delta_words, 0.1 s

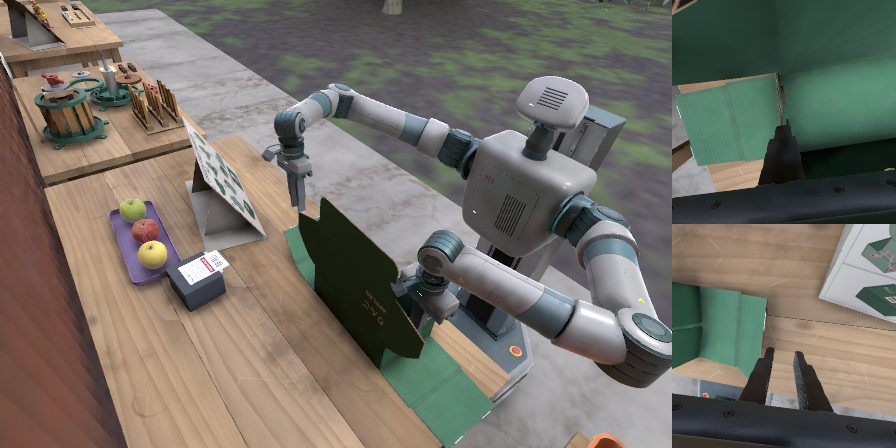R -83 742 939, 8 99 -12, -57 14 81, 29. L 221 768 512, -1 100 0, -56 0 83, 0. Base. Camera 868, 3 66 75, 100 -5 0

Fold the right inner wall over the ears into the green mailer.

R right 9 down 48 near 12 tipnear 3 tipright 2 open 16 L right 2 down 12 away 1 tipright 1 B500500500
